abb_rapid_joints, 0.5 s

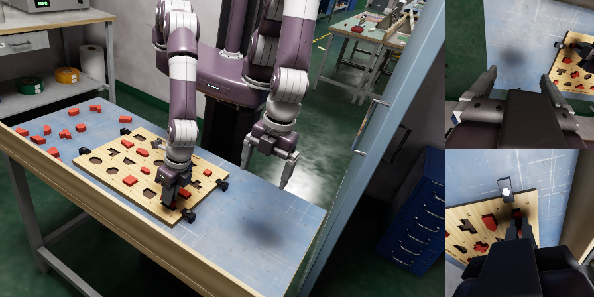R joints -45 78 -1 65 -8 41 -39, 435 153 54, 4 -10 -99, 100 1 4, 13. L joints 32 27 10 112 0 30 -32, 372 381 235, 1 0 -100, 0 -100 0, 94. Torso joints 796. Base. Camera 953 564 682, -74 -38 -55, -54 83 15
T_ROB_R: MoveAbsJ [-44.7,77.5,-0.9,64.7,-8.2,41.2,-39.4], vmax, fine, tool0;
T_ROB_R: g_MoveTo 12.8;
T_ROB_L: MoveAbsJ [31.7,26.9,10.5,112.3,0.3,29.8,-31.9], vmax, fine, tool0;
T_ROB_L: g_MoveTo 94.0;
Set_torso [796.1];
Set_base [0.0,0.0,0.0];

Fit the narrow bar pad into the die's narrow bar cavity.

T_ROB_R: MoveAbsJ [-44.8,78.9,-0.5,63.9,-8.4,40.2,-39.0], vmax, fine, tool0;
T_ROB_R: g_MoveTo 0.0;
Set_base [-0.2,0.0,0.0];
